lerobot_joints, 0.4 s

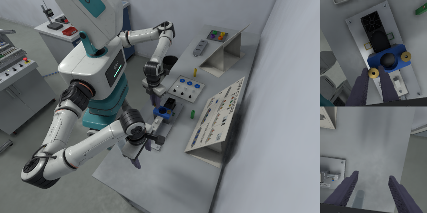R joints 112 75 -92 112 -77 106 54, 380 -371 208, 0 0 -100, -26 -97 0, 72. L joints 103 10 -95 106 -78 84 155, 344 -23 126, 0 0 -100, 87 -50 0, 24. Torso joints 379. Base. Camera 534 -619 872, -17 61 -77, 97 22 -4
{"right_j1.pos": 112.2, "right_j2.pos": 75.0, "right_j3.pos": -92.0, "right_j4.pos": 111.8, "right_j5.pos": -77.0, "right_j6.pos": 105.7, "right_j7.pos": 53.7, "right_grip.pos": 57, "left_j1.pos": 102.8, "left_j2.pos": 10.2, "left_j3.pos": -94.7, "left_j4.pos": 106.5, "left_j5.pos": -78.4, "left_j6.pos": 84.2, "left_j7.pos": 155.1, "left_grip.pos": 19, "t1.pos": 379.4, "forward.pos": 0.0, "left.pos": 0.0, "turn_left.pos": 0.0}

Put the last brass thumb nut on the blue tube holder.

{"right_j1.pos": 112.2, "right_j2.pos": 75.0, "right_j3.pos": -92.0, "right_j4.pos": 111.8, "right_j5.pos": -77.0, "right_j6.pos": 105.7, "right_j7.pos": 53.7, "right_grip.pos": 57, "left_j1.pos": 102.2, "left_j2.pos": 10.0, "left_j3.pos": -95.3, "left_j4.pos": 106.3, "left_j5.pos": -79.2, "left_j6.pos": 83.6, "left_j7.pos": 155.1, "left_grip.pos": 0, "t1.pos": 379.4, "forward.pos": 0.0, "left.pos": 0.0, "turn_left.pos": 0.0}
